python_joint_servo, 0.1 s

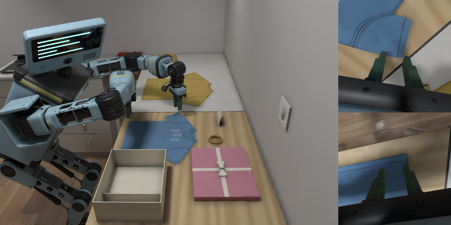R joints 137 4 -91 101 101 -88 96, 407 61 866, 0 -1 -100, -1 100 -1, 32. L joints 131 18 -91 61 -85 93 -108, 655 142 860, 0 0 -100, -49 87 0, 32. Torso joints 278. Base. Camera 694 -1177 1581, -6 87 -50, 100 4 -4
right.servo_j([2.389, 0.070, -1.593, 1.762, 1.770, -1.534, 1.671])
right.gripper.move(0.032)
left.servo_j([2.290, 0.317, -1.596, 1.059, -1.488, 1.629, -1.891])
left.gripper.move(0.032)
torso.move(0.278)
base.move(0.000, 0.000, 0.000)

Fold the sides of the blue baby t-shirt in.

right.servo_j([2.378, 0.063, -1.600, 1.762, 1.756, -1.523, 1.677])
